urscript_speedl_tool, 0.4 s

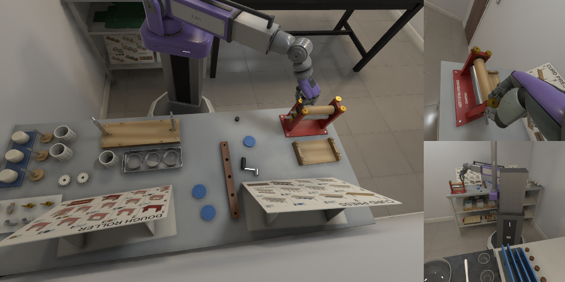R 436 669 530, -1 100 1, 78 1 -62, 16, tips 15 31 121, 24 60 122, 6 63 122, -8 29 71, -16 30 61. Base. Camera 1705, 6 90 43, 100 -7 0

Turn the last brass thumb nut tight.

speedl(in_tool([-0.005, 0.005, -0.001, -0.02, 0.02, 2.21]), a=5)
rq_move(250)
set_thumb([-0.006, -0.033, 0.016])
set_index([0.004, 0.019, 0.007])
set_middle([0.001, 0.020, 0.009])
set_ring([0.000, -0.001, -0.012])
set_little([-0.001, 0.001, -0.007])
set_base([0.000, 0.000, 0.000])
